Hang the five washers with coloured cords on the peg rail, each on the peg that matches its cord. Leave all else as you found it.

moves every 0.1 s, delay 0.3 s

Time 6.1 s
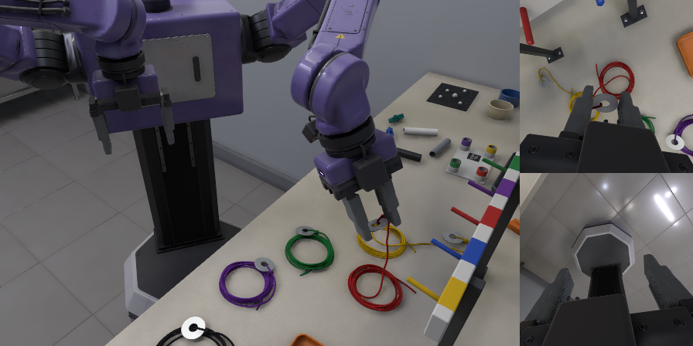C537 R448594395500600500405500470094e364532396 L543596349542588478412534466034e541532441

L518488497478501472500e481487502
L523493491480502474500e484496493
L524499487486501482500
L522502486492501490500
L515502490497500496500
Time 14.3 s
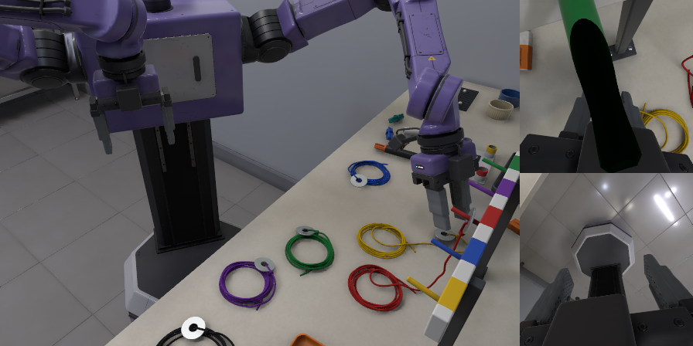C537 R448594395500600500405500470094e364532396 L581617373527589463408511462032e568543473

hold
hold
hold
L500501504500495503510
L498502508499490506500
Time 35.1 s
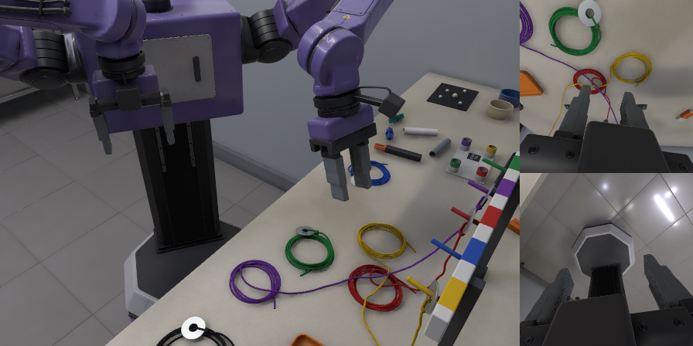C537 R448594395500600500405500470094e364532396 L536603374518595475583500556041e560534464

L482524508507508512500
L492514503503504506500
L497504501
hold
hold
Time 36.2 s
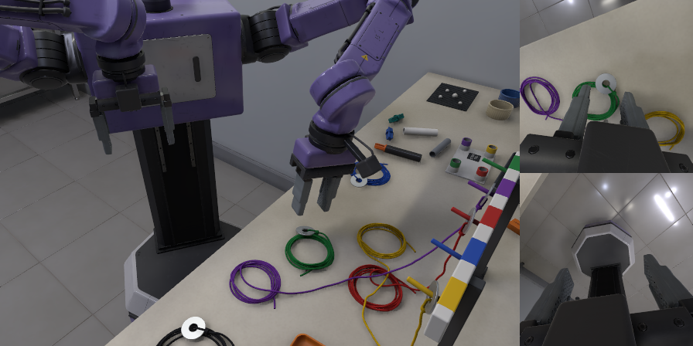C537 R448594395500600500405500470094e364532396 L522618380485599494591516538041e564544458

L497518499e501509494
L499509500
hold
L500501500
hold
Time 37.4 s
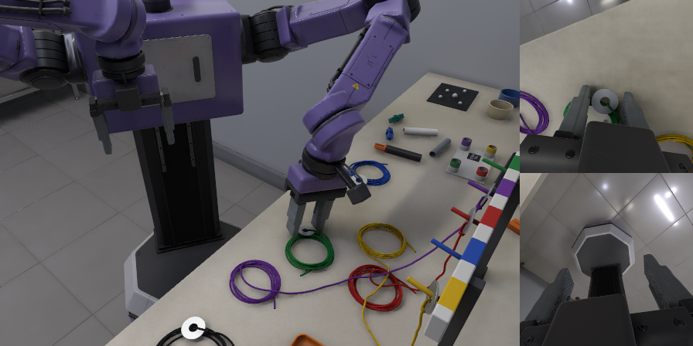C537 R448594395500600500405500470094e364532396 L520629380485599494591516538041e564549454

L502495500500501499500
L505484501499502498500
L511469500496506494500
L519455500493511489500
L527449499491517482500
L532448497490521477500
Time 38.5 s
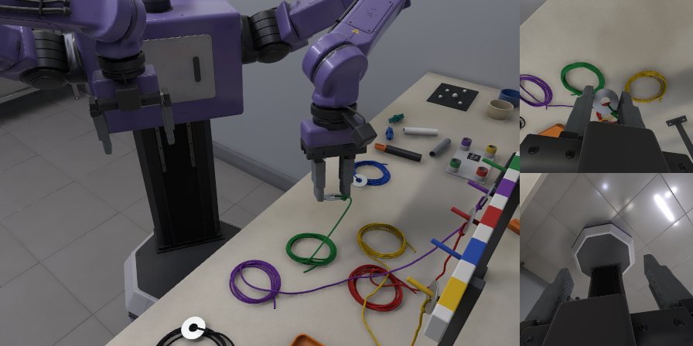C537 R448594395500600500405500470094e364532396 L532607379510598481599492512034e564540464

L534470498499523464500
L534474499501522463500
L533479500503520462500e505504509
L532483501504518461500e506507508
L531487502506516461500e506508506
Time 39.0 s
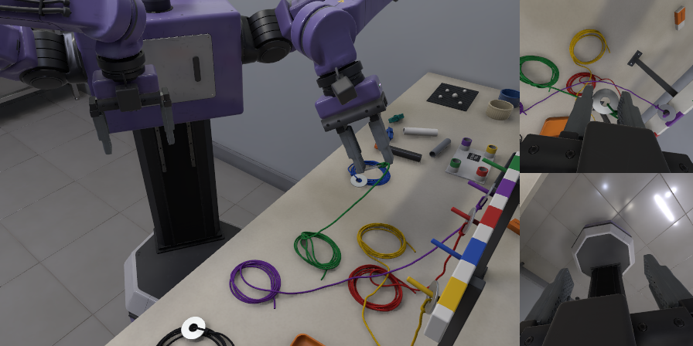C537 R448594395500600500405500470094e364532396 L547592378542584466585450481034e564537470

L531491503507514460500e506508505
L531493502508511460500e506509503
L534496499508509461500
L538498494509507463500
L538500490508504470500
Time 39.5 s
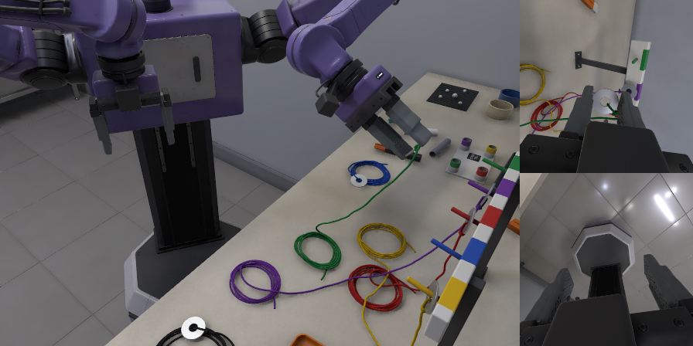C537 R448594395500600500405500470094e364532396 L563583378573549452529415456034e567540474

L533502487505502480500
L522502488502501490500
L511501493
hold
hold
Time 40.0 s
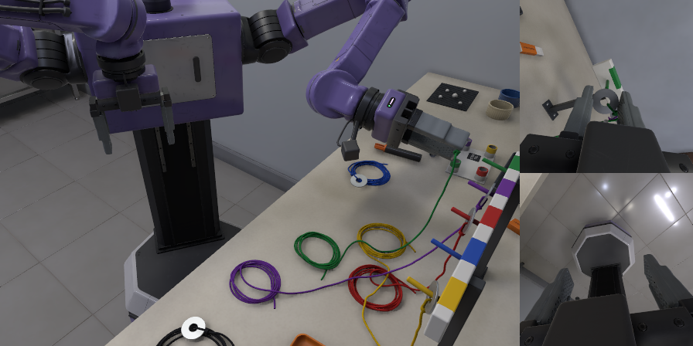C537 R448594395500600500405500470094e364532396 L578583376584514448480419445034e568543473

L500500500
hold
hold
L503500497
L506500495e501503498
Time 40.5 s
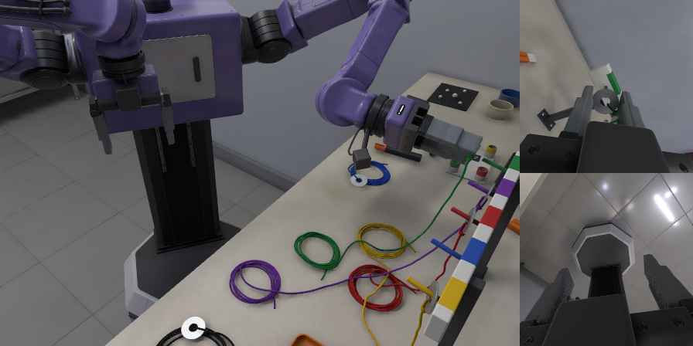C537 R448594395500600500405500470094e364532396 L581583374584512448477420445034e568543472

L508501493e501503497
L509502493e501503497
L510502492e500501496
L511503491e499501495
L511503491e499501494
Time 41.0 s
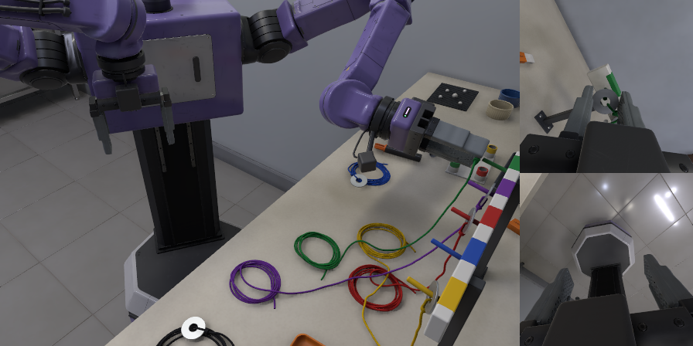C537 R448594395500600500405500470094e364532396 L583583372585512448477420445034e568544471

L510505492e499502494
L507503495
hold
hold
hold
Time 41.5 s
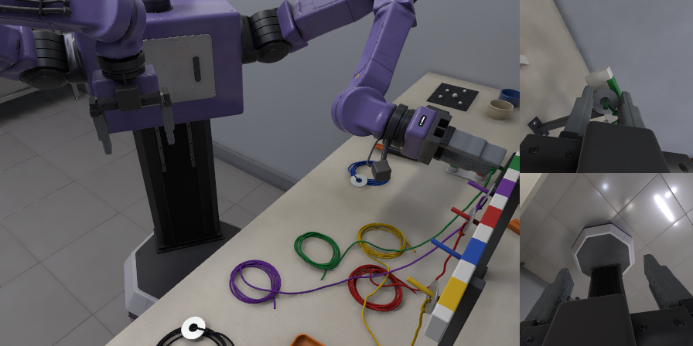C537 R448594395500600500405500470094e364532396 L588585368585512448477420445034e568544469

hold
L500500500500500500507
hold
hold
hold
L498500501
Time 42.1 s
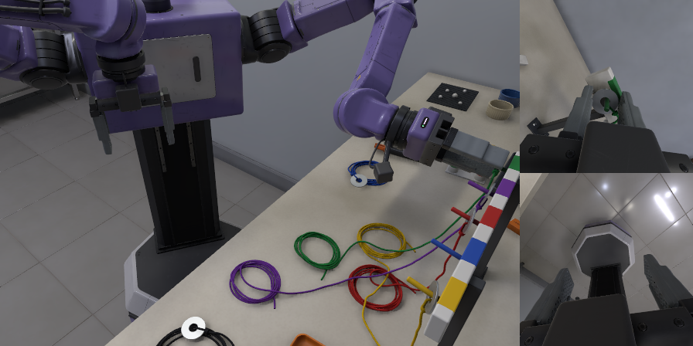C537 R448594395500600500405500470094e364532396 L588585368584512448477420445041e568544469

L491498507500500501500
L482497515500499503500
L472498527499498511500e505501519
L466501535498497519500e507504526
L468507537498494529500e509507530
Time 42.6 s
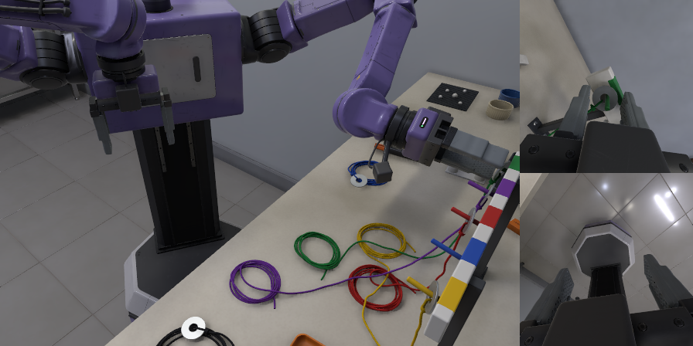C537 R448594395500600500405500470094e364532396 L588585369584512448477420445041e568544469

L474512535498492535500
L481517531498489538500
L483519529499486538500
L483521529500484538500e504509516
L480523530502482537500e507516513
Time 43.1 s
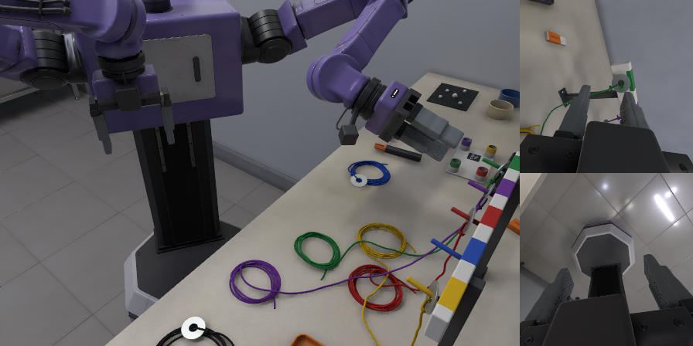C537 R448594395500600500405500470094e364532396 L575586382580536452506416446041e571546480

L478526532503481536500e507519512
L476528534505480534500e506518511
L473530536506478532500e505517511
L471531537508478531500e505519511
L471534537509477529500e504520509
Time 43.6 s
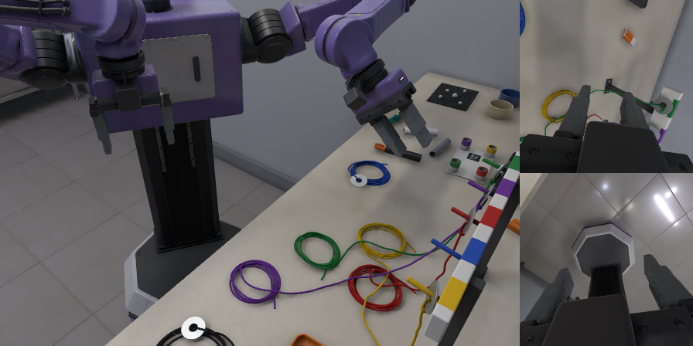C537 R448594395500600500405500470094e364532396 L566596396557576468562435456041e574552488

L474535534510479526500
L480534527509483520500
L487529518507488513500
L494519509504494507500
hold
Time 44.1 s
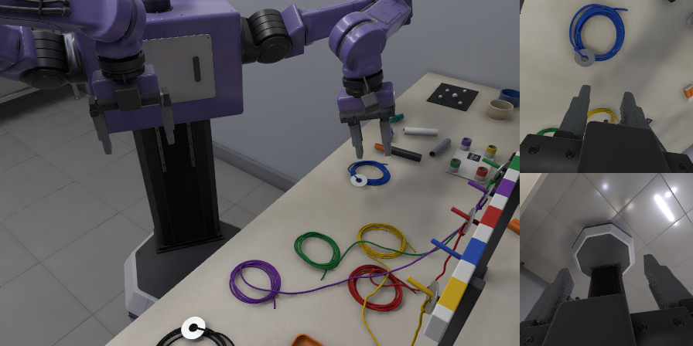C537 R448594395500600500405500470094e364532396 L554610411523597491594475477041e576561493

hold
hold
L501509501
L502518501
L502527501
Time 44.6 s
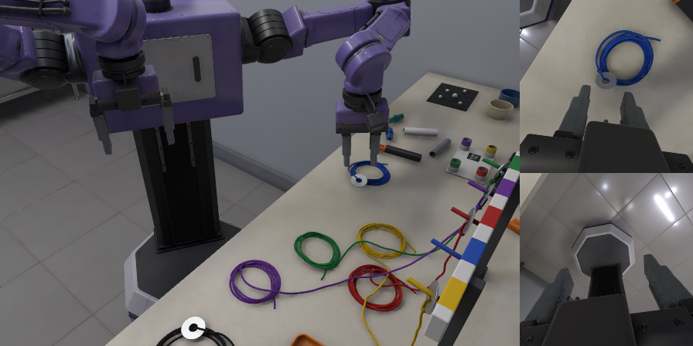C537 R448594395500600500405500470094e364532396 L551617416512599498598488486041e576564494

L503528500
L502525500
L502517500
L501509500
hold
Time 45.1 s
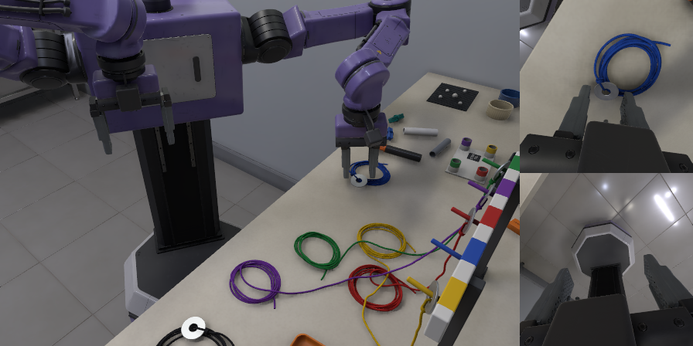C537 R448594395500600500405500470094e364532396 L552627416512599499598488486041e577567495

hold
L500501500500499500500
hold
hold
hold
hold
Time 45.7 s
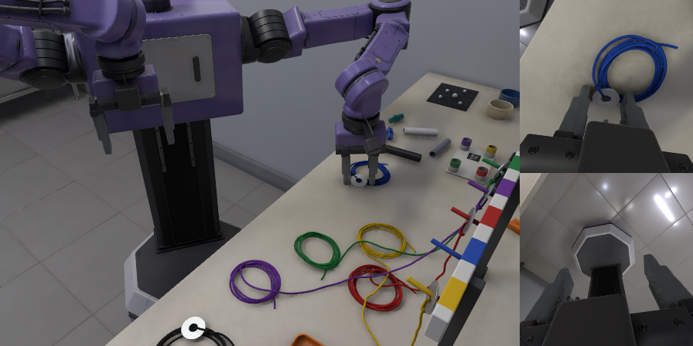C537 R448594395500600500405500470094e364532396 L552630416512599498598488486041e577568495

hold
hold
hold
L500501500500500500491
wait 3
L500498499
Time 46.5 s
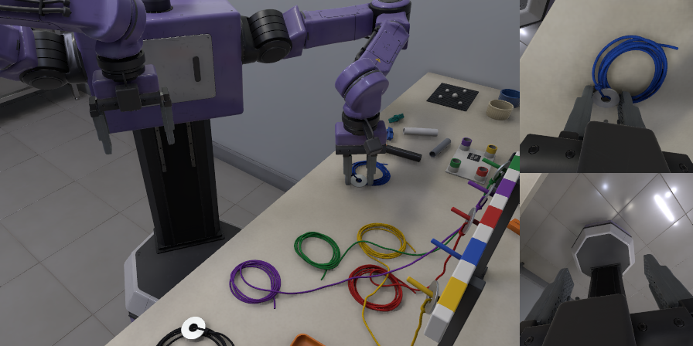C537 R448594395500600500405500470094e364532396 L552630416512599498598488487034e577568495

L499488498499500499500
L497475492497500497500
L496460482493501494500
L495451470490501491500
L497448459486501488500
L497450452484501485500
L497453448482501484500e488465472
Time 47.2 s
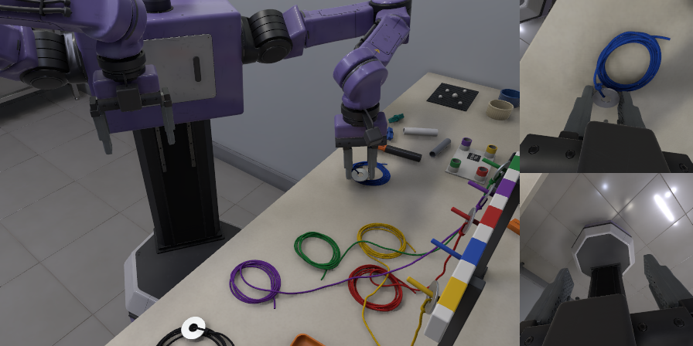C537 R448594395500600500405500470094e364532396 L552623413515599495598485487034e576564493

L497456446480501483500
L496460444479501483500
L496463442478501482500
L494467441478501481500
L492471440477502480500e477480460
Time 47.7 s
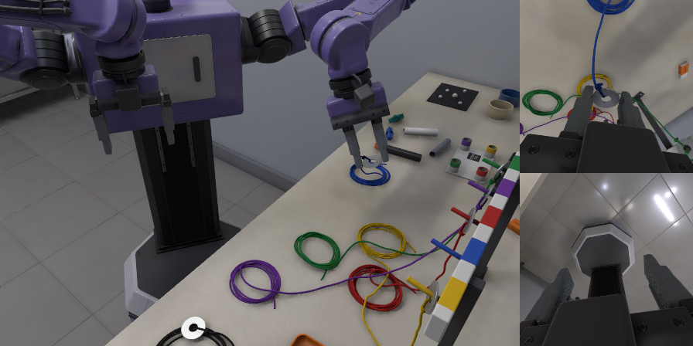C537 R448594395500600500405500470094e364532396 L551601393536589472592461493034e571547481

L489477440477502479500e475485456
L488482440476502478500e473490452
L487488439475502478500e469495448
L488492438475502478500e467503447
L494496439478502480500e469511449
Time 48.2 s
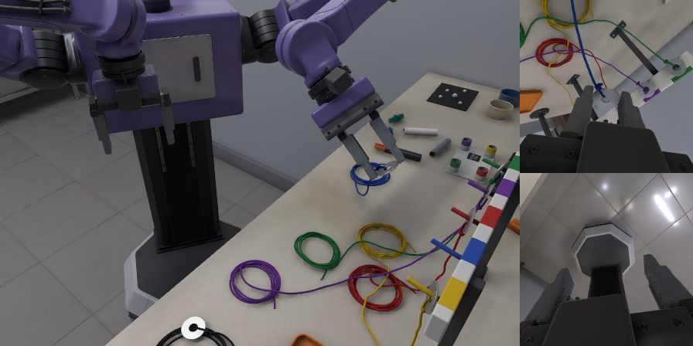C537 R448594395500600500405500470094e364532396 L548586367558562447576436508034e562536465

L502499444481502484500e474517456
L511501456487502489500e484516470
L514503471493501494500e492513483
L511502486
hold
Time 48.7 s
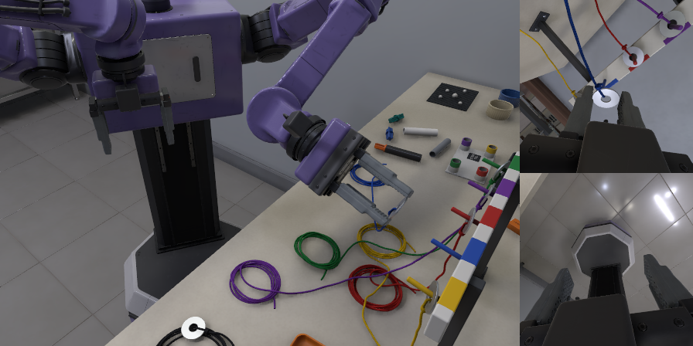C537 R448594395500600500405500470094e364532396 L544583340570521431554422532034e548537442

hold
hold
hold
hold
hold
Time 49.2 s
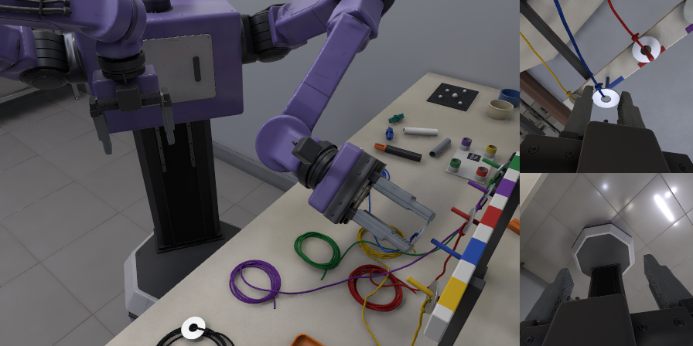C537 R448594395500600500405500470094e364532396 L548583332570513430550421536034e546541437

hold
hold
hold
hold
hold
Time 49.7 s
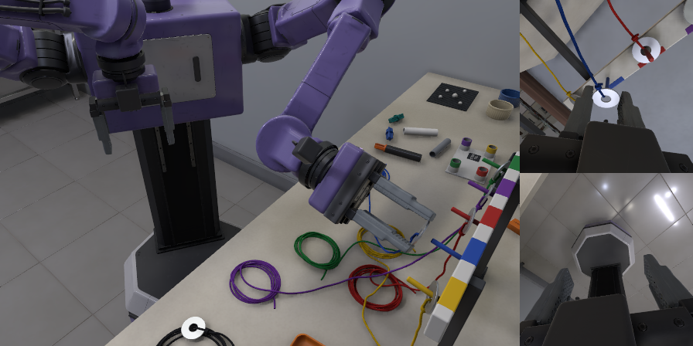C537 R448594395500600500405500470094e364532396 L548583332570513430550421536034e546541438

hold
L503501498
L506502496
L509502494
L509502493
L510502492
L511503491
L512504490
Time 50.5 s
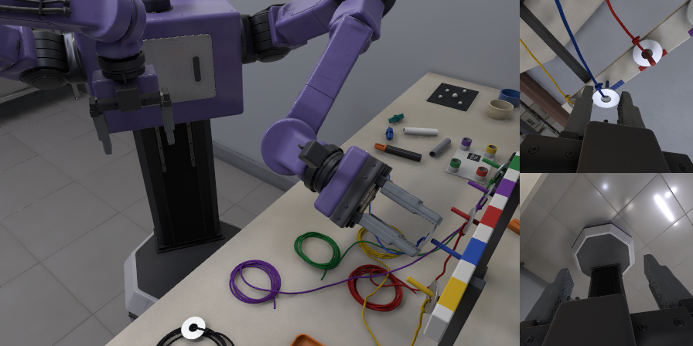C537 R448594395500600500405500470094e364532396 L550584331570513430550421536034e546541437

L510504491
L507503495
hold
hold
hold
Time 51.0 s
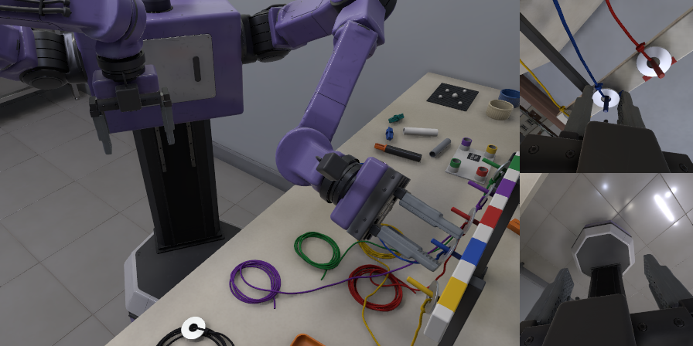C537 R448594395500600500405500470094e364532396 L555586327570513430550421536034e546543436

hold
L500500500500500500513
hold
hold
hold
L498499501
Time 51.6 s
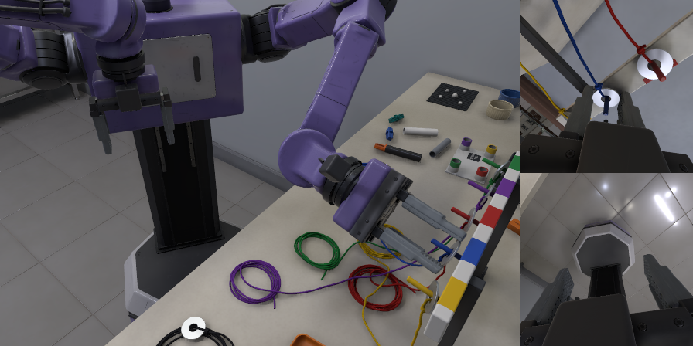C537 R448594395500600500405500470094e364532396 L555586327570513430550421536040e546543436

L490497508e503499503
L479494516499500502500
L467489527499499510500
L459484533498497520500
L460480533498494530500e504482518
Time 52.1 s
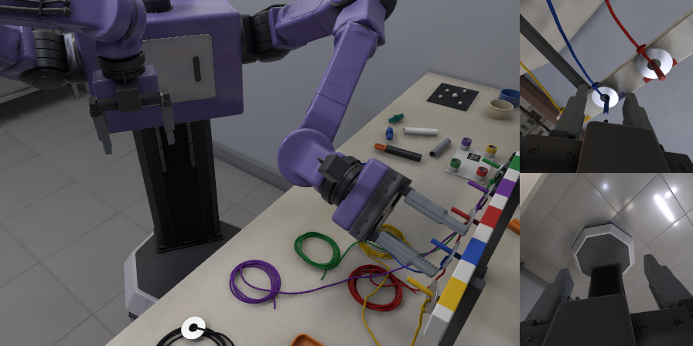C537 R448594395500600500405500470094e364532396 L554586327570513430550421536047e546543436

L465481528498491535500e505486517
L475484520498491533500
L483489514499492526500
L491493508500495515500
hold
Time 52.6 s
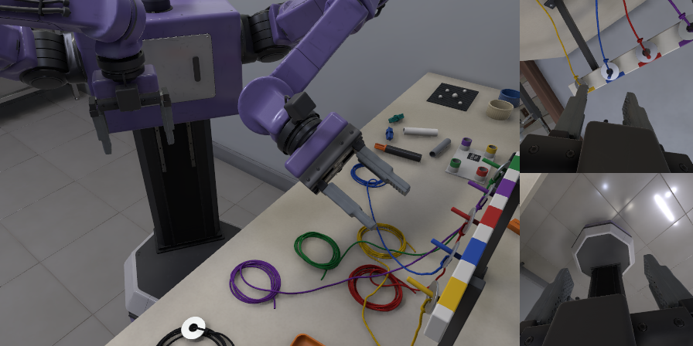C537 R448594395500600500405500470094e364532396 L539579340567532433569441541047e548537443

hold
hold
hold
hold
hold
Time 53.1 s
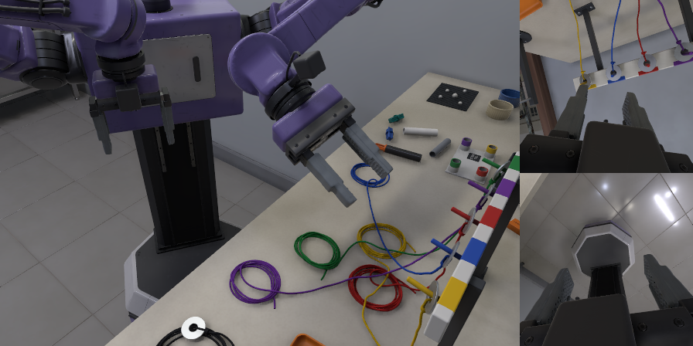C537 R448594395500600500405500470094e364532396 L534576344562547437578459547047e548534445

hold
hold
hold
hold
hold
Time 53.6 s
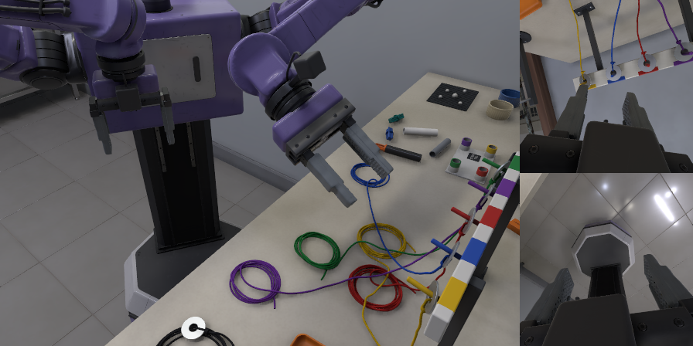C537 R448594395500600500405500470094e364532396 L534576344562547437578459547047e548534445

hold
hold
hold
hold
hold
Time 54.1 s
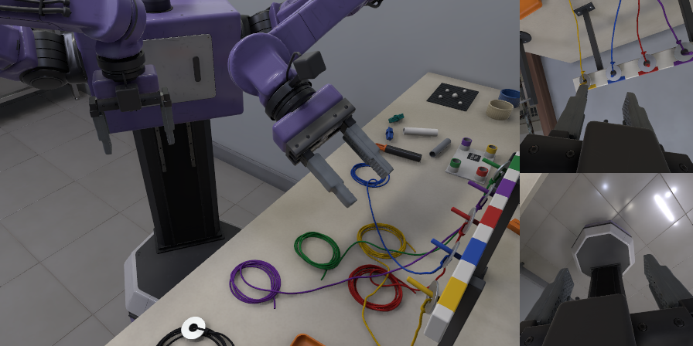C537 R448594395500600500405500470094e364532396 L534576344562547437578459547047e548534445

hold
hold
hold
hold
hold
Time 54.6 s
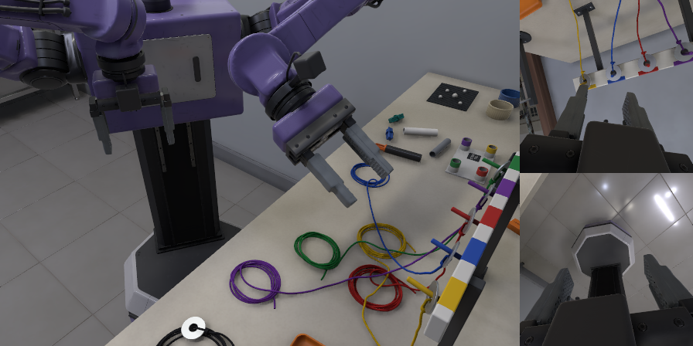C537 R448594395500600500405500470094e364532396 L534576344562547437578459547047e548534445

done
